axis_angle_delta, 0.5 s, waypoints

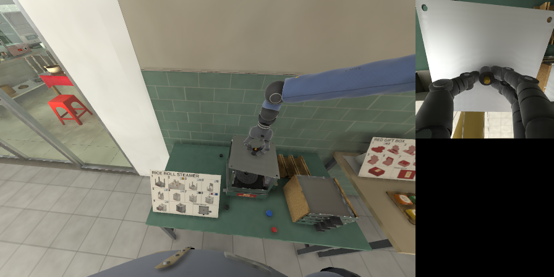R 677 -218 354, 0 1 -100, -12 -99 -1, 20, tips 0 -21 175, 15 21 178, -15 21 178. Base. Camera 139 1 977, 70 7 -72, 10 -100 0

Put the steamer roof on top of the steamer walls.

position: 0.1 0.1 -0.5; rotation: 0.01 0.02 1.00 7.1; gripper: 0.5; thumb: 0.0 2.7 -1.3; index: 0.0 -2.3 -1.0; middle: 0.0 -2.3 -0.9
base: 0.0 0.0 0.0
